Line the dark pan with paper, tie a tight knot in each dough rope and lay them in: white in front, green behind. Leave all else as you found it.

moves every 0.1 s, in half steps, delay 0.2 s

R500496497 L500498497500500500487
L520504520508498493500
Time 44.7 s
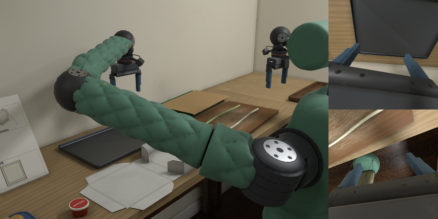C520 R626608629500600500577500564110e745586602 L459606598500600500423500436110e440566473

L553516553517494480477
L577526581527490470500
L581526586528488468487e508556550
L582526587530488470500e509558549
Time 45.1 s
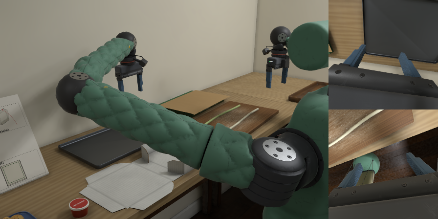C520 R626608629500600500577500564110e745586602 L468609608511599510426515434083e440572478

L582522587531490468486e511560550
L584524589532490469500e512566551
L578520587531490471487e515566551
L582524587534490470500e517574555
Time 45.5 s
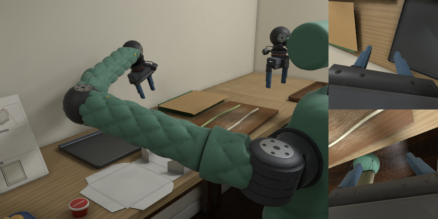C520 R626608629500600500577500564110e745586602 L484615627530590531438543435056e441582486

L580522588534488470491e517576547
L574528581532488474500
L566536573528492478500
L550548554522494484500
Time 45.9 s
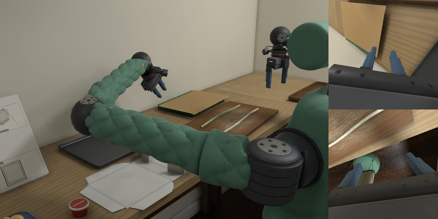C520 R626608629500600500577500564110e745586602 L500620645543574552454567443034e444595495

L533558536514496491500
L519568521
L513568512504498498497
L508552506
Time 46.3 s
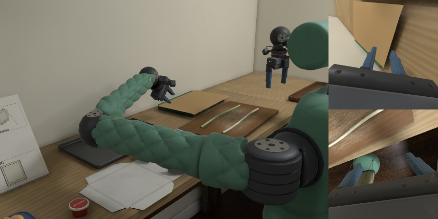C520 R626608629500600500577500564110e745586602 L508632654547565560460576449034e447607499

L503522502500500500500
hold
L501496496
hold
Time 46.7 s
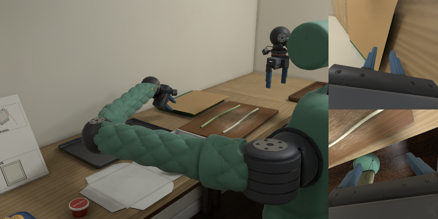C520 R626608629500600500577500564110e745586602 L509640656547564561461577449031e448611501

hold
hold
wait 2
L499494494
Le506498509
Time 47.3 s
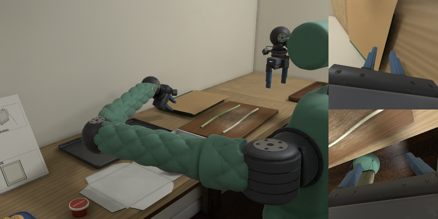C520 R626608629500600500577500564110e745586602 L509640656547564561461577449031e448611500

L499494494
hold
hold
L507508515
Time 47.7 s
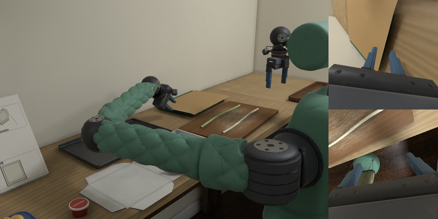C520 R626608629500600500577500564110e745586602 L509639655547564561461577449031e447610500

L512520531
L517526537500502500500
L515524533
L514518525
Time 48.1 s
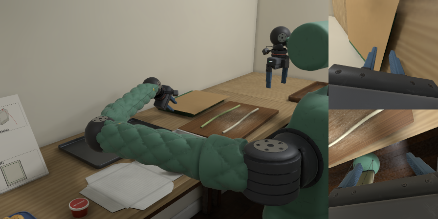C520 R626608629500600500577500564110e745586602 L511643661547564560461576449031e451612505

L514512518
L507504508
L504500501
hold
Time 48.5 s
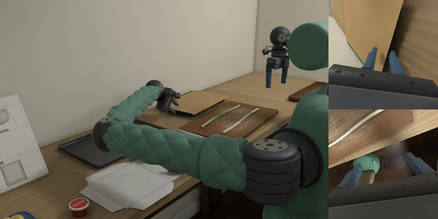C520 R626608629500600500577500564110e745586602 L513647665547564560460576449031e454614509

L500496497502500501495
hold
hold
hold
L500496497500500500495
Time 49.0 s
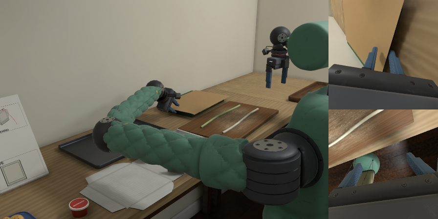C520 R626608629500600500577500564110e745586602 L513647665547564561460577450026e454614509

hold
L501496498501500498495
hold
L501498496500500500495
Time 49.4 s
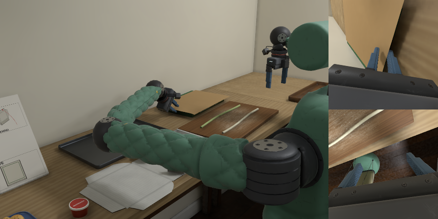C520 R626608629500600500577500564110e745586602 L513647665547564561460577450016e454615509

hold
L500496497500500500497
L500496497
L500496497500500500497
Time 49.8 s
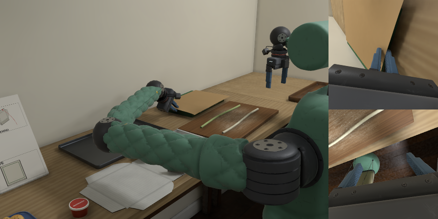C520 R626608629500600500577500564110e745586602 L513647665547564561460577450007e454615509

hold
hold
hold
L487472478498500503500
L469448458494502505500
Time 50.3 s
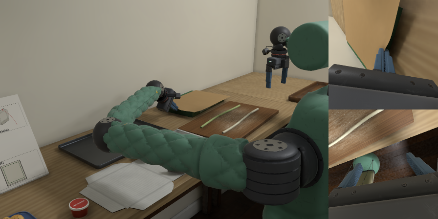C520 R626608629500600500577500564110e745586602 L513647665547564560460577449002e454615509

L451442435494502505500
L442462420495504504500
L432476410e455492433
R500498497 L428484408497504500500e455498425
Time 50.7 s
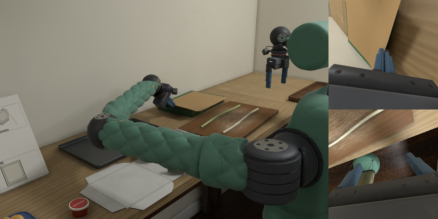C520 R626608629500600500577500564110e745586602 L506639656546568558458573447002e447609499

L428488405e458506425
L431492405497504500500
L431490405499504502500
L428492405499504502500
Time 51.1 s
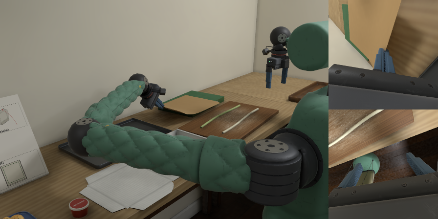C520 R626608629500600500577500564110e745586602 L492636637546569556456572447002e437608481

L430490406497504500500
L426488404497504500500e475504420
L430490406e478498422
L429490404499502502500e480500419
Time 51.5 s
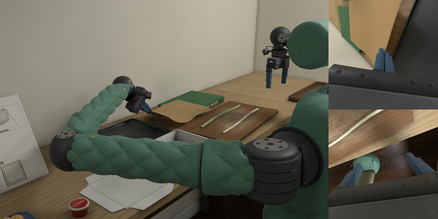C520 R626608629500600500577500564110e745586602 L478634618547570554454571447002e430609462

L431494405496504502500
R498494499500502500492 L432492410495504504500
R497502510500516500500 L431500415495502504500
R495506524500530500491e486494512 L431504418494502505500
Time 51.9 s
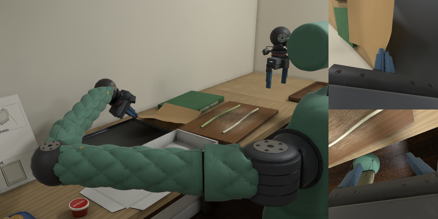C520 R626608629500600500577500564110e745586602 L463633599547572552452570447002e426609443

R493508530501536498500e484494515 L434510424492502507500
R493508530501536498492e482488514 L433512426492500507500
R492508529502538501500 L433514426492500507500
R492506529502538501492 L433514426491500509500e500496453
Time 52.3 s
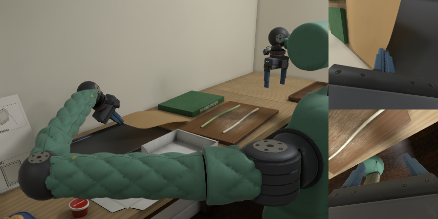C520 R625610634500600500588500547087e743586604 L449635583544576548449565445002e425608429

R493506530500538500500 L434514427491500509500e501494458
R493508530500538500492 L434514427491500509500e501494461
R493508530500538500500 L436518431492500507500e502500464
R493506530502538501492 L441518435494500505500
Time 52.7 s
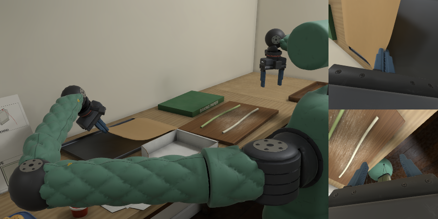C520 R623612641500600500598500522071e741584605 L436638568540580544445559441002e426607417

R493506530502538501500 L453522446495500504500
R493506530501538498493e481474513 L463522458
R493508530501538498500 L470526466
R492508529500536500492 L476524472499500502512
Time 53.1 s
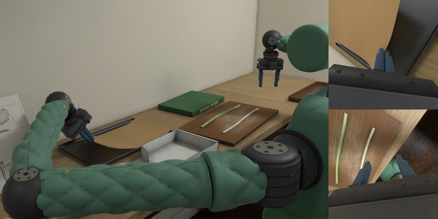C520 R622614647500600500600500494056e739583606 L425643556537583541444555439002e426608409

R494512528500536500500 L484518481
R495510531502538501492 L493498490
R494512528502538501500 L492476487
R493514530502538501492 L487454478500500500505
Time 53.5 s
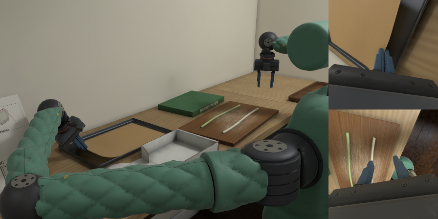C520 R620617654500600500595499468040e737581608 L420647551537584540443554438014e427609406

R493518530500538500500 L492438470
R494524528500536500496 L506430465500500500508
R495538524500530500500 L523426462
R497548518502522501500e484516515 L534420460500500500508
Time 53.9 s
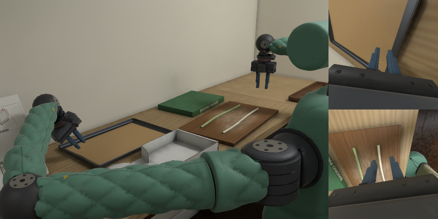C520 R619621661500600499583500444028e734580610 L419638547537584540443554438027e428606401

R499556509502512501500e488522513 L542422459
R500556503 L540428462
R501534498 L526452474501502498500
R501512498501500498500
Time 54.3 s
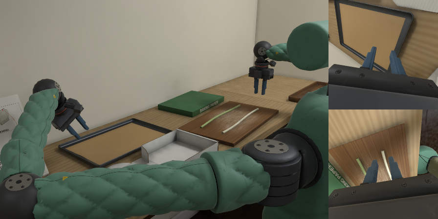C520 R618632664500600500574500433028e733584611 L426622539536584540443554438035e429602395

R500498497 L501496496
R500496497500500500500
R499502494 L501498498
R493532490
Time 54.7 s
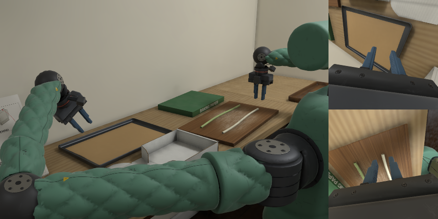C520 R618635664501600500574500433028e733585611 L428619537537584540443555439035e429601394

R486562485500498500500
R487570488
R493554492e485520514
R498530496e490516510
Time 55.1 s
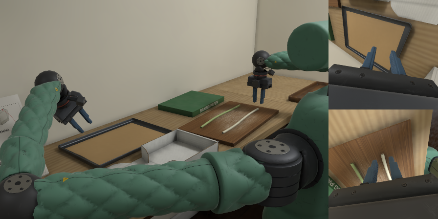C520 R616644662500600500575500433028e732587613 L428619537537584540443555439035e429601394

R502510497e490502507
Re490494507 Le500494510
R501498498500500500497
hold
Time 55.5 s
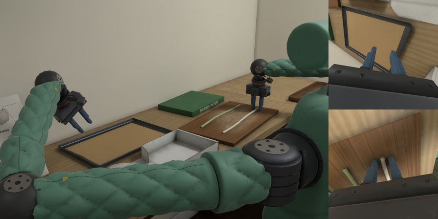C520 R615650662500600500575500433028e732589613 L428619537537584540443555439035e429601394

hold
hold
R501498498500500500497
hold
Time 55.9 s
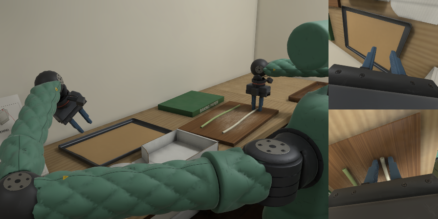C520 R615650662500600500575500433025e732589613 L428619537537584540443555439035e429600394

R501498498500500500497
hold
R501498498500500500497
hold
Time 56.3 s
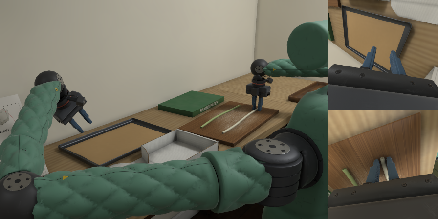C520 R615650662500600500575500433019e732589613 L428619537537584540443555439035e429600394

R501498498500500500497
hold
R501498498500500500497
hold
